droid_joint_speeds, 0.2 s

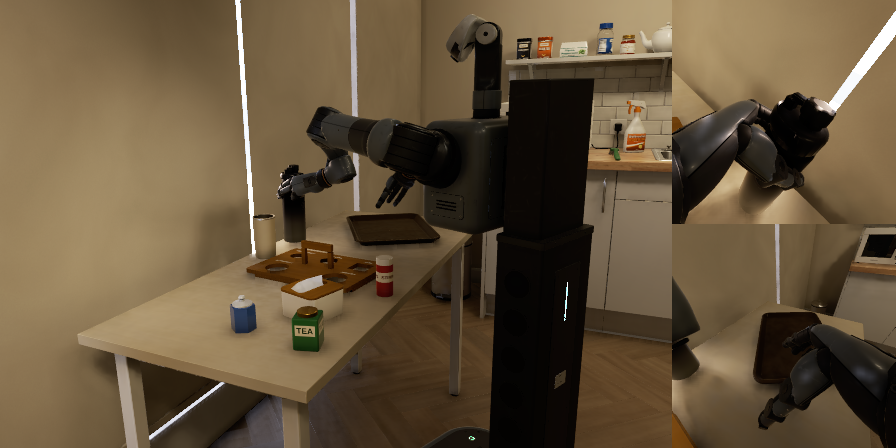R joints 66 67 -62 130 -141 94 -37, 519 -122 922, 48 31 -82, 55 -84 0, 96, tips 17 -13 122, 29 106 123, 6 107 125, -18 107 121. L joints 99 23 -103 58 -135 69 -8, 786 39 943, 83 -21 -51, -24 -97 0, 70, tips 17 -5 124, 28 -92 126, 6 -91 125, -14 -43 57. Torso joints 578. Base. Camera -720 1089 1269, 75 -62 -24, -64 -77 -3

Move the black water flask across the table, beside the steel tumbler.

[0.00, 0.00, 0.00, 0.00, 0.00, 0.00, 0.00, 0.00, 0.000, 0.000, 0.000, 0.000, 0.000, 0.000, 0.000, 0.000, 0.000, 0.000, 0.000, 0.000, 0.00, 0.00, 0.00, 0.01, 0.00, 0.01, 0.00, 0.43, 0.000, 0.000, 0.000, 0.000, 0.000, 0.000, 0.000, 0.000, 0.000, 0.000, 0.000, 0.000, 0.000, 0.000, 0.000, 0.00]
